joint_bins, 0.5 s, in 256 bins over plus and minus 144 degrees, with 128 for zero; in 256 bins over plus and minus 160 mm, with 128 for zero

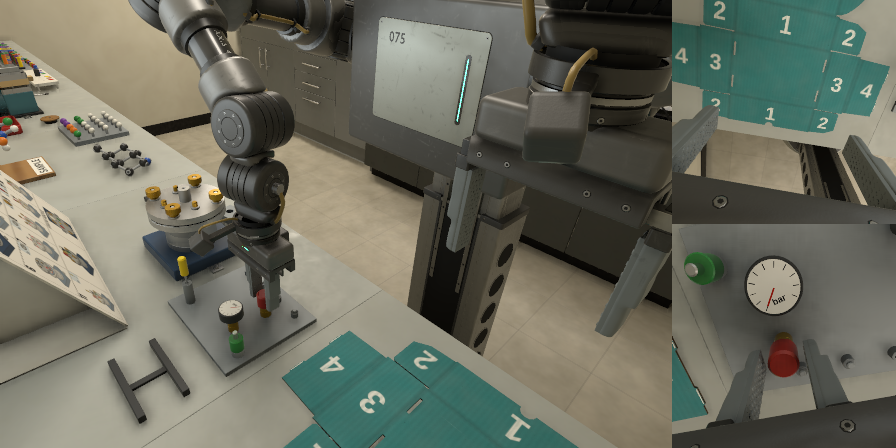R joints 107 -4 -127 106 -50 7 13, 441 -24 49, 0 0 -100, 6 -100 0, 34. L joints -26 139 40 121 -67 37 157, 424 346 323, 0 0 -100, 0 -100 0, 110. Torso joints 753. Base. Camera 697 438 517, -56 -63 -53, -76 65 3

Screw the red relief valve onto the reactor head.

130 129 129 129 128 129 127 1 128 128 128 128 128 128 128 255 128 128 128 128
